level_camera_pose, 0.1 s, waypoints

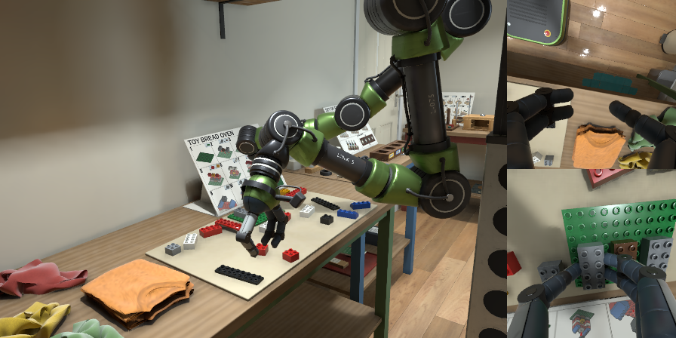R 13 469 1320, -3 100 -4, -67 -5 -74, 26, tips 0 -21 145, 12 22 146, -12 22 146. L 2 355 700, -3 100 -5, -53 -6 -84, 42, tips 0 30 129, 12 -29 131, -12 -29 130. Base. Camera 1317, -1 26 97, 100 4 0
R503617580497600496433495426026t500500500i500500500m500500500 L500589425497600495447494416042t500500500i500500500m500500500 B500500500

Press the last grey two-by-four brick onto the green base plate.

R503619581497600496433495426012t500516494i500486496m500486495 L500589425496600495447494416041t500499500i500501500m500501500
